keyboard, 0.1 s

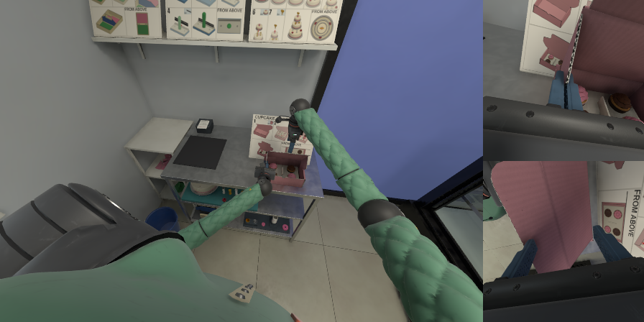R 259 579 676, 0 100 0, 16 0 99, 89. L 145 723 674, 17 17 97, 98 1 -18, 2. Base. Head 30 46. Camera 841, 0 72 69, 100 0 0

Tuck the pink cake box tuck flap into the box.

R> a1 f10 s6 L> x2
